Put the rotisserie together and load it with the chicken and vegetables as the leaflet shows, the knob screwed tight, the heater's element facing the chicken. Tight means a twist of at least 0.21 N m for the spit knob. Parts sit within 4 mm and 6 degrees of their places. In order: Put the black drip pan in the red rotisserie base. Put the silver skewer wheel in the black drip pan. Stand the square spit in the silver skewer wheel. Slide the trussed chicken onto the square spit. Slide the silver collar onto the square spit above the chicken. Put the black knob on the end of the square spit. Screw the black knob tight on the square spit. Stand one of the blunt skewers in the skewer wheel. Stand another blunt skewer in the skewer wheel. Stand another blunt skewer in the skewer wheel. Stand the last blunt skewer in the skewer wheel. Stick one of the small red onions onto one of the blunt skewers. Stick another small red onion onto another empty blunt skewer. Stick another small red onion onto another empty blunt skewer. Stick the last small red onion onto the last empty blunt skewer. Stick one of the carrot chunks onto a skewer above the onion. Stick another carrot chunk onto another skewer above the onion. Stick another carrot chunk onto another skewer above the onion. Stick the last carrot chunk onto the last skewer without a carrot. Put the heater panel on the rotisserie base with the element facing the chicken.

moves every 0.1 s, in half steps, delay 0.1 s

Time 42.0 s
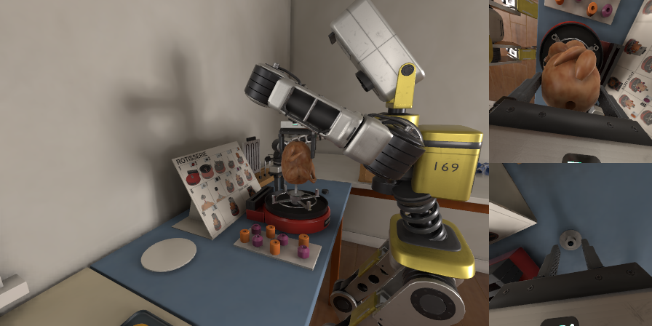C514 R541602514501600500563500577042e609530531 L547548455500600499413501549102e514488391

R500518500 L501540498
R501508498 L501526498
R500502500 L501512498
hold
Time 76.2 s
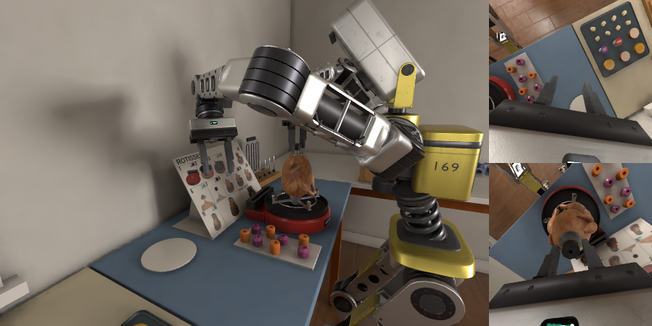C514 R547538455500600500426500433043e600470501 L485538381514591462406500465048e511491339

R500500500498390499500e484530523
R500500500498392499500
R500500500500392500500
R500500500500392500500
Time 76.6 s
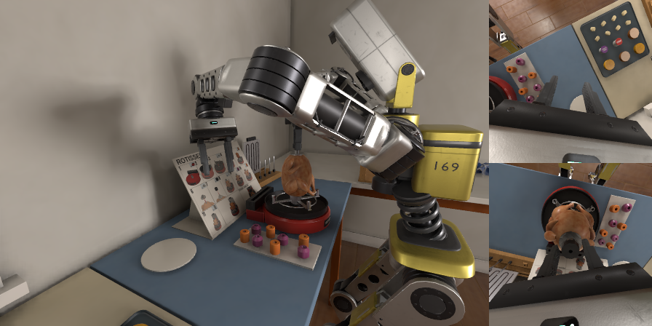C514 R547538455500600500500500400043e597477507 L485538381514591462406500465048e511491339

R500500500500392500500
R500500500500392500500e486528512
R500502500500392500500
R500500500500392500500
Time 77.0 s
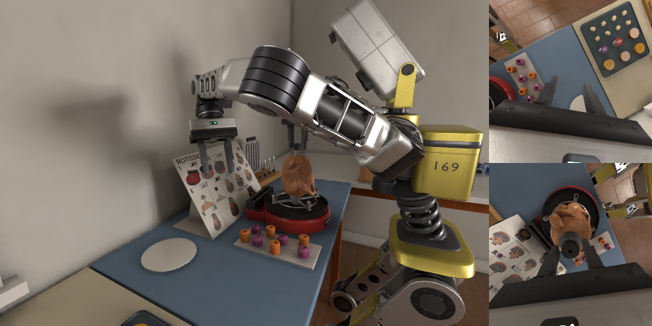C514 R547538455500600500573500432043e593484510 L485538381514591462406500465048e511491339

R500500500500390500500e487526507
R500500500501390498500
R500500500501392498500
R500500500498392499500
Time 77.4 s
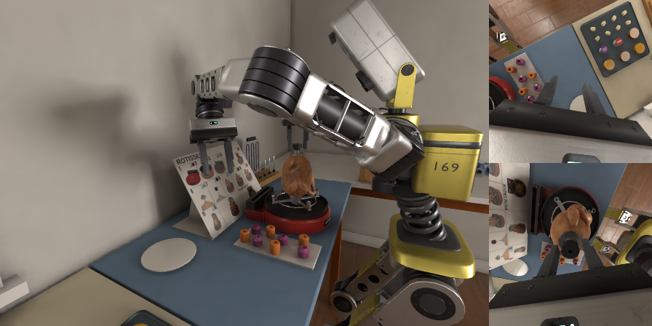C514 R547538455500600500600500508043e590490512 L485538381514591462407500465048e511491339

R500500500498392499500e488526506
R500500500500392500500
R500500497500392500500
R500502500501390498500e490516500
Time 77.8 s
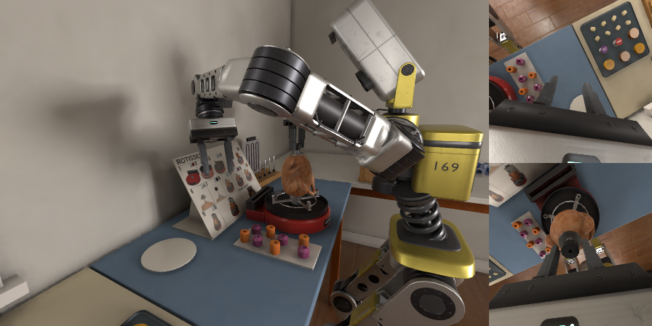C514 R547538455500600500562500579043e587497513 L485538381514591462406500465048e511491339

R500502500500390500500e500500500
R500500500500392500500
R500500500500398500500e492518501
R498500499500416500500
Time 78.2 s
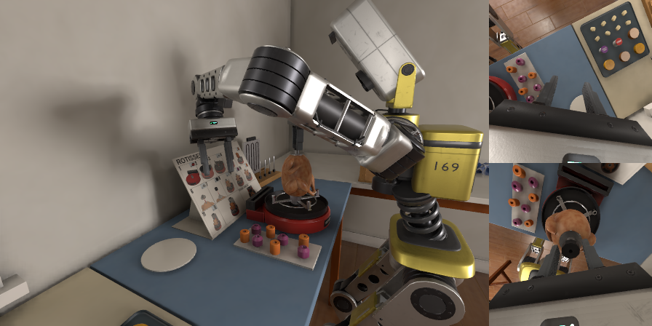C514 R547538455500600500484500599043e585500514 L485538381514591462406500465048e511491339

R500500500500440500500
R500500500500470500500
hold
hold
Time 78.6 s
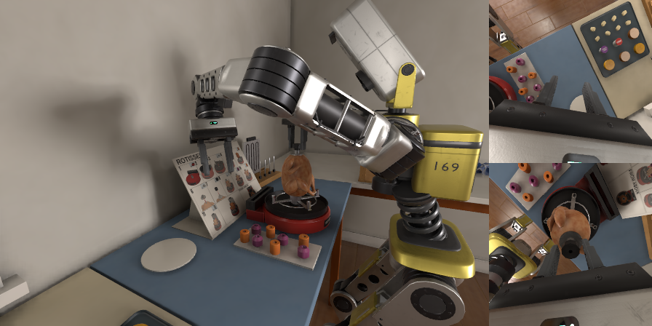C514 R547538455500600500441500581043e584503514 L485538381514591462406500465048e511491339

R500500500501500498460
R500500500500500500460
R500500500500500500469
hold
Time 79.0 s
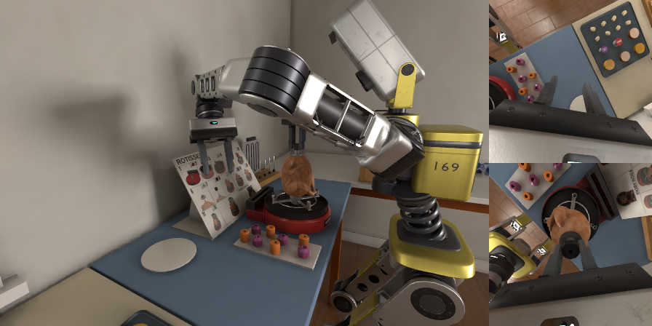C514 R547538455500600500441500581031e583503514 L485538381514591462407500465048e511491339

R500500500500506500500
R502500501500526500500
R502500501500550500500
R500500500500578500500e511476499
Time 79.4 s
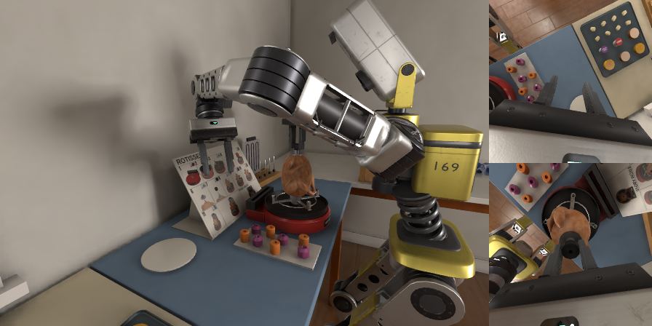C514 R547538455500600500448500585031e584502514 L485538381514591462407500465048e511491339

R500500500500600500500
R500500500500608500500
R500500500500608500500
R500500500500608500500e514470496
